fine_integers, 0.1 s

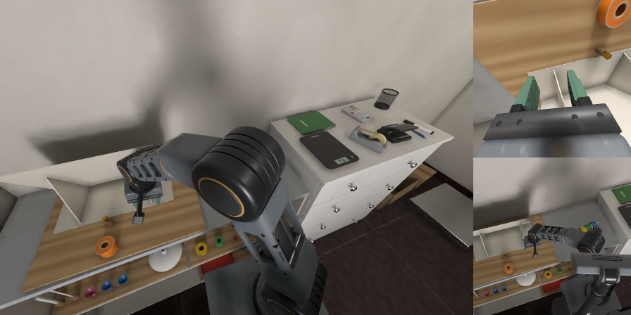R 414 328 134, 13 20 -97, -10 98 19, 50. Base. Camera 17 142 658, 67 -21 -71, -30 -95 0
41375,32778,13387,-1286,29834,2949,4971,0,0,0

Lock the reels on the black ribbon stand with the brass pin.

41101,37897,12767,-3330,28979,2417,4671,-2,3,3
